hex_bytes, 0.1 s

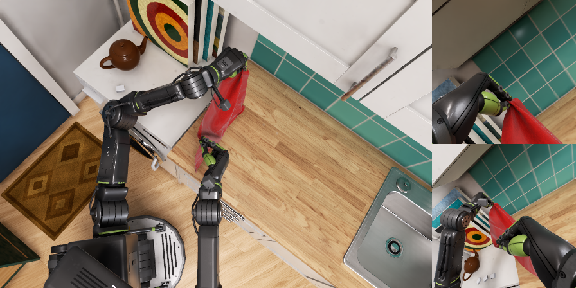R 45 817 257, -51 35 79, 85 10 51, 0, tips 13 45 124, 24 49 125, 3 45 125, -10 43 56, -22 42 51. L 172 809 521, 47 78 42, -58 63 -52, 0, tips 13 -37 125, 25 -46 124, 7 -49 126, -10 -43 56, -22 -42 51. Camera 2083, 10 95 29, 99 -10 0

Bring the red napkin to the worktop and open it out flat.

8397DE84C7F6839812FE78008008008008008008008008008008008008008008007EC7B67FA81E81F837FFC800800800800800800800800800800800800800800800
